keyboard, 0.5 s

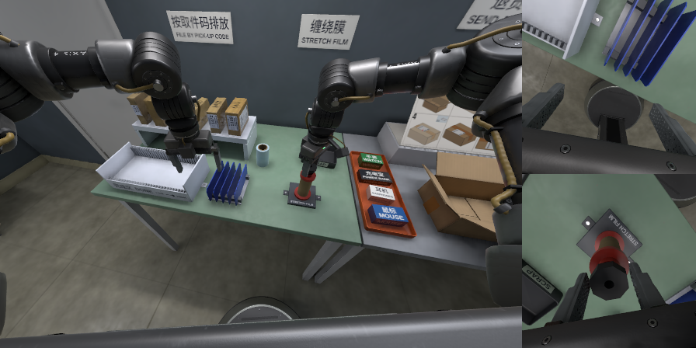R 170 435 420, 0 100 0, -69 0 -73, 51. L -190 385 375, 0 100 0, 100 0 5, 110. Base. Camera 597, 0 74 67, 100 0 0

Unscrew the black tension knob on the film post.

R> q8 x22
